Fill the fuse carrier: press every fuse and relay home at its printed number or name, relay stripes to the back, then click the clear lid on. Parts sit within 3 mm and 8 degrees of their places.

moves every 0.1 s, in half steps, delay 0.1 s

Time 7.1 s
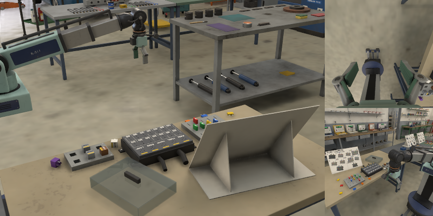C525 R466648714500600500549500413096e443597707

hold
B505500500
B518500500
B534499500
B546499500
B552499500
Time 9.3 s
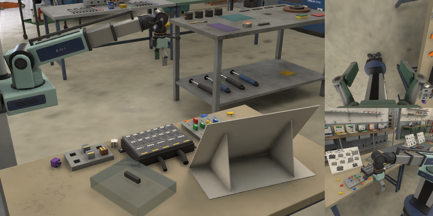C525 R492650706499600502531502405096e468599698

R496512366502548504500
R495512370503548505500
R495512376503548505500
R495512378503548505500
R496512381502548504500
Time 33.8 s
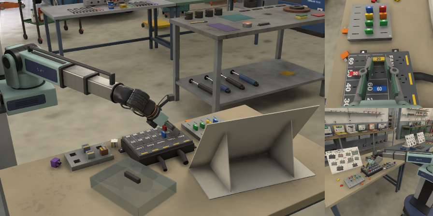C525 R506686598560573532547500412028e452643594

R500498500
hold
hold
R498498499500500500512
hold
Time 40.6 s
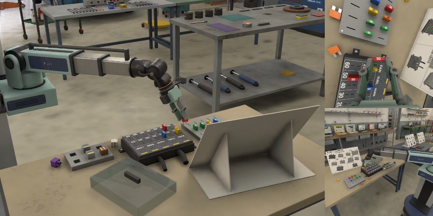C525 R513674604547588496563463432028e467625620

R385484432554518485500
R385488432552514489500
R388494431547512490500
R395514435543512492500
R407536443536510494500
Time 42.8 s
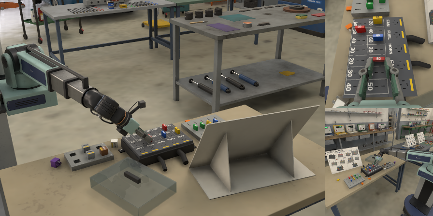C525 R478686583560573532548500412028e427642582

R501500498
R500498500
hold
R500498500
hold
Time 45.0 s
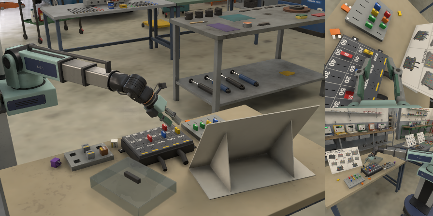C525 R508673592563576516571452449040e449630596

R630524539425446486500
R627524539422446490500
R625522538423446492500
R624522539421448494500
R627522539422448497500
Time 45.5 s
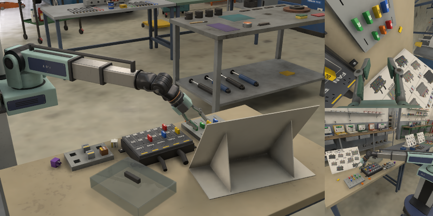C525 R537679601567574498573434517043e477636613

R628524540421450501500
R631524540422450505500
R633522541424452506500
R634522540427454509500
R634524543431458510500
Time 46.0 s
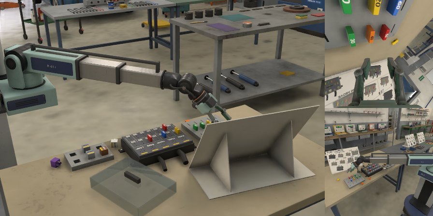C525 R565683609568571482558463572043e502642627

R634526543438462511500
R628530540446468512500
R602536531458476509500
R570542522471484507500
R535532511
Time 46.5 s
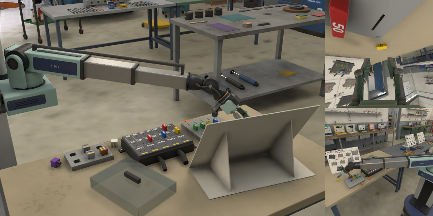C525 R588689617568568472542495591043e523648637

R515518507493496502500
hold
hold
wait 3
R500500497
hold
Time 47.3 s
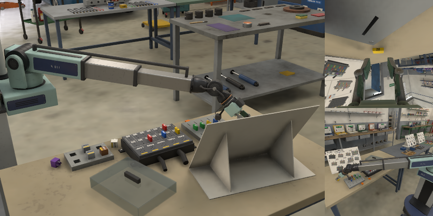C525 R591693618568567470540500592043e527652640

hold
hold
hold
R500514500
R500528500500498500500
R500536500
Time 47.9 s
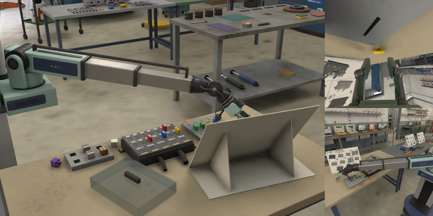C525 R590694617568567470540500592043e527652639

R500532500
R500520500
R500510500500500500460
R500504500500500500460
R500500500500500500460
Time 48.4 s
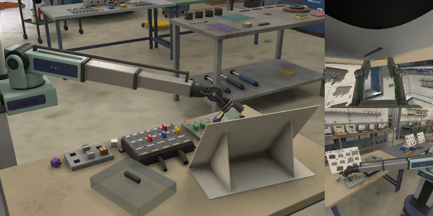C525 R591698617568567471539500592043e527657639

R500500500500500500460
hold
hold
R497496500501500498500
R490476499507504498500
R475452495514508496500
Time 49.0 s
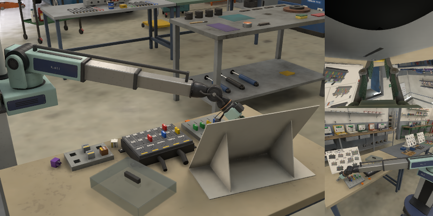C525 R590698617569567471539500592028e527656639

R442440488526516493500
R410440482536522491500
R385452479547528490500
R373462477554532488500
R369468476562536489500
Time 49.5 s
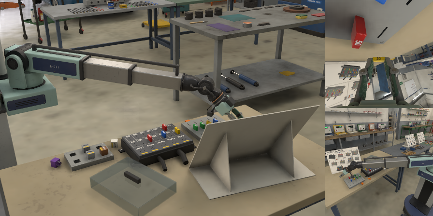C525 R575687614569569477551477583028e509645633

R370470474565540492500
R369470476569542493500
R369472476570546494500
R369472476574548497500
R372470475574548499500
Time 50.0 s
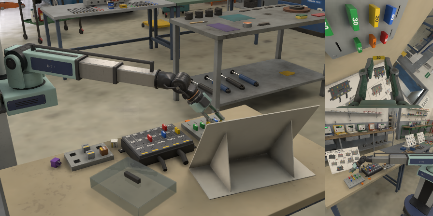C525 R550682610568572490567444550028e488639624

R372470475574550502500
R373472477574550505500
R373472477574550508500
R373472477575550511500
R372470475573550512500
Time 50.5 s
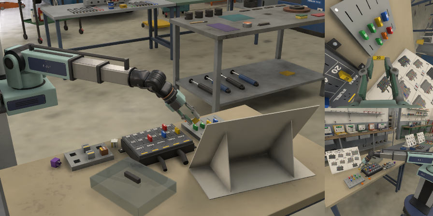C525 R521675604566575507575436483028e459632611

R369472476571550515500
R367472474567548517500
R367474474563544519500
R367484474559542521500
R370500474554538520500
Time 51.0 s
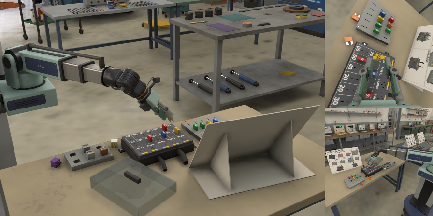C525 R493669599563575521565465432028e435627600

R385528479547534519500
R405554483541528516500
R437566488530520515500
R467562493519514511500
R487542497
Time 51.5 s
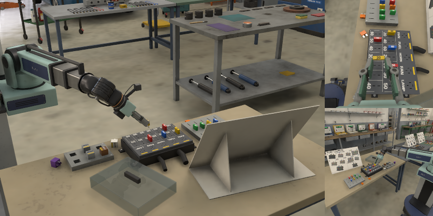C525 R472677595560574531550497413028e420635594

R496522499
hold
R500502500500500500500
hold
hold
R500510500
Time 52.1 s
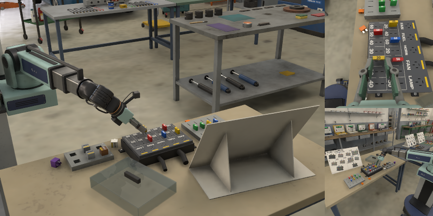C525 R471681595559574532548500412028e420637594

R500520500
R500528500
R500530500
R500534500
R502540501
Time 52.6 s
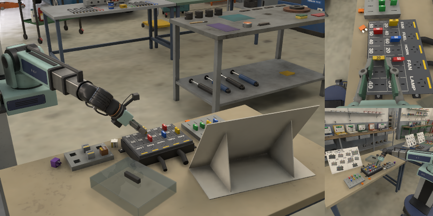C525 R471683595561572533548500412028e419640593

R503542503
R506538502
R506502500500500500500
hold
hold
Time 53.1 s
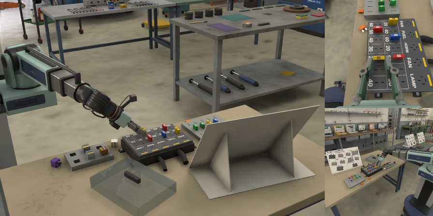C525 R470683594562571533547499412028e418641593

R506500502
hold
R500498500
R500492500
R500486500499500504500
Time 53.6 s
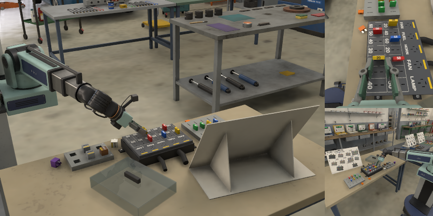C525 R471683594562571533548499412028e418641593

R502486501493500515500
R503490503488500524500
R503496503484500528500
R504496501484500531500
R503496503484500531500
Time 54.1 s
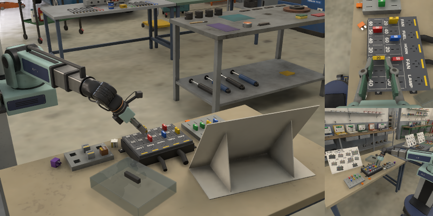C525 R472681594550582527548500412028e424634596

R504496501485500527500
R502498501490500518500
hold
hold
hold
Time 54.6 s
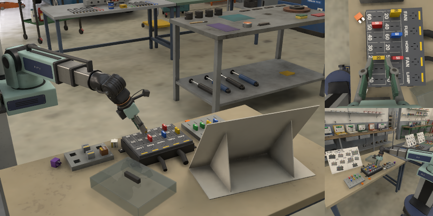C525 R472681595540589521548500412028e430630598

hold
hold
hold
R502502501
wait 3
R499502502
R497504500
R497508500
R498510499
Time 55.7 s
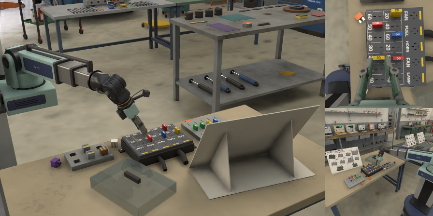C525 R472681595540589521548500412028e430630599

R500510500
R500510500
R500512500
hold
hold
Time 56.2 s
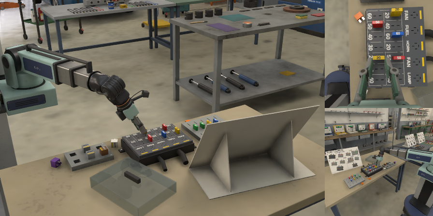C525 R472682595541589521548499412028e430631599

R500504500
R500498500499500504500
R500496500496500507500
R500496500496500507500
R500498500
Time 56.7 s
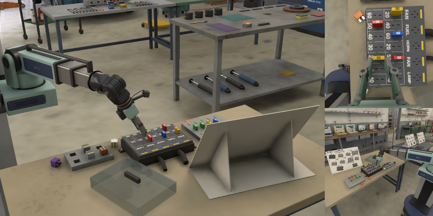C525 R472681595539590521548500412028e430631599

R500504500497500503500
R500506500
R500508500
hold
R500506500
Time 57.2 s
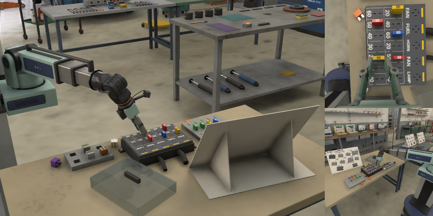C525 R472682595537591519548499412028e431631600

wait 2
R500506500
R500512500
R500516500
R500518500
R502522501
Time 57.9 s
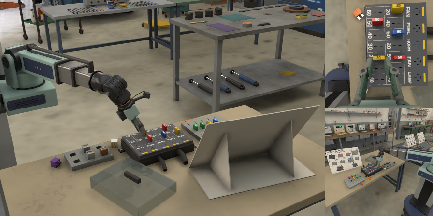C525 R472683595537591519548499412028e431632600

R502526501
R503524500500500503500
hold
hold
R503508500
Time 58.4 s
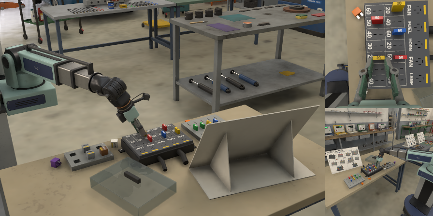C525 R471685595538590520547499412028e431633599

R503500500
R503498500
hold
R502498501
hold
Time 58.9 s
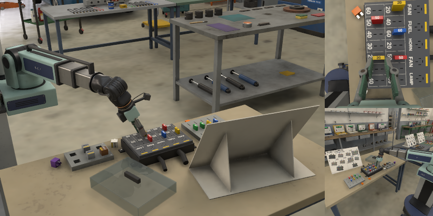C525 R472685595537591520548500412028e431633599

hold
R500498500500500500512
hold
hold
hold
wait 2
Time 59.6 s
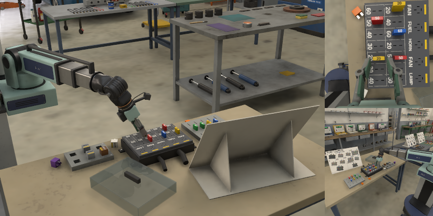C525 R472684595537591519548500412040e431632600

R505488504496498502500
R509468511489496504500
R525460529474490512500
R544468556458482522500
R562486576444476532500
R570504585435470540500
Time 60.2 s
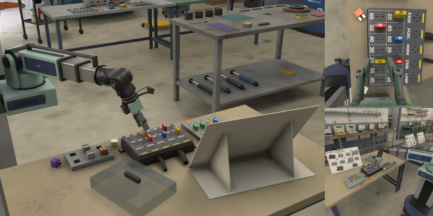C525 R475679599530595510552492415040e437626607

R568512584432468547503
R565516581434466554500
R565516581437468556500
R566518580440470562500
R568522584443472564500
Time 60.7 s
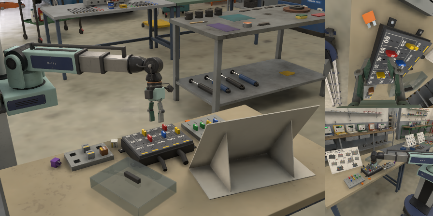C525 R490682618497593464577479440043e471630648

R570532585449474567500
R560544574458480559500
R543556555470486545500
R524550531482492527500
R510532513491496514500
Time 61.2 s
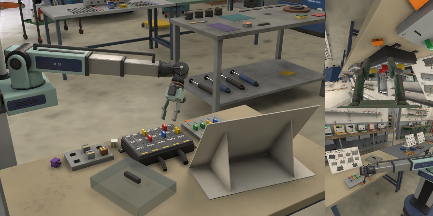C525 R502689632472571436590497457043e493646670

R502514504
hold
hold
hold
hold
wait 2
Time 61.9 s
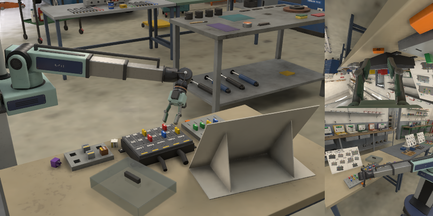C525 R503693634469567432591500459043e496652673

R501498498
hold
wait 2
R500516500
R500530500500502500500
R500536500
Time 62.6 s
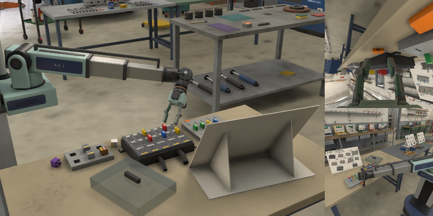C525 R503694634469567432591500458043e496653673

R500532500
hold
R499510502500500500460
R500504500500500500460
R500500500500500500460
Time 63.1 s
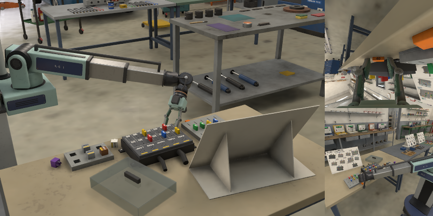C525 R503699634468567433591500458028e496657673

R500500500500500500472
R500496500501500498500
R498472499506500490500
R498444499512502476500
R497416495525506455500
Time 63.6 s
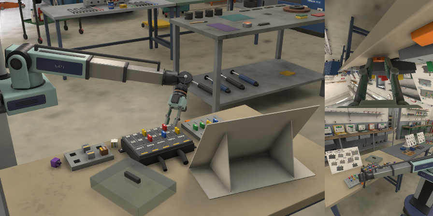C525 R503695634471570435590497457028e494652672

R496400489536510442500
R493400481545514431500
R488408471551518430500
R478428461555520431500
R472446450558520434500
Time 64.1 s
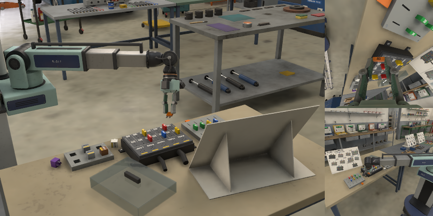C525 R501676629504592462578474443028e474624655

R465468439562520439500
R461488431565520442500
R460504427569520446500
R456514421571520450500
R455522417571520456500
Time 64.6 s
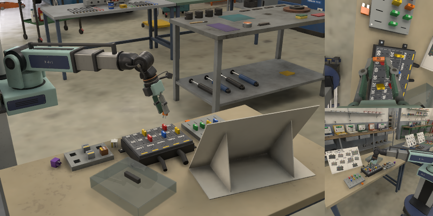C525 R494673617537593500559476423028e453621631

R453528416569516461500
R463534432556512471500
R473536454540508481500
R487528478
R494516492508502496500
